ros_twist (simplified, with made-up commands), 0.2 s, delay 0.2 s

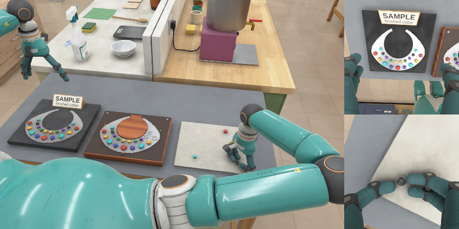R 390 -416 7, 0 0 -100, 80 60 0, 16, tips 0 -17 130, 12 16 130, -12 16 131. L 500 304 231, 0 0 -100, 0 -100 0, 126, tips 0 75 145, 12 -74 147, -12 -74 147. Base. Camera -206 -265 757, 73 11 -67, 15 -99 0

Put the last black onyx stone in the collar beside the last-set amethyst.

right_twist: {linear: {x: 0.000, y: 0.000, z: 0.000}, angular: {x: 0.00, y: 0.00, z: 0.00}}
right_gripper: {position: 0.007}
right_thumb: {thumb_x: 0.000, thumb_y: 0.000, thumb_z: 0.000}
right_index: {index_x: 0.000, index_y: 0.000, index_z: 0.000}
right_middle: {middle_x: 0.000, middle_y: 0.000, middle_z: 0.000}
left_twist: {linear: {x: 0.000, y: 0.000, z: 0.000}, angular: {x: 0.00, y: 0.00, z: 0.00}}
left_gripper: {position: 0.126}
left_thumb: {thumb_x: 0.000, thumb_y: 0.000, thumb_z: 0.000}
left_index: {index_x: 0.000, index_y: 0.000, index_z: 0.000}
left_middle: {middle_x: 0.000, middle_y: 0.000, middle_z: 0.000}
cmd_vel: {linear: {x: 0.000, y: 0.000}, angular: {z: 0.00}}
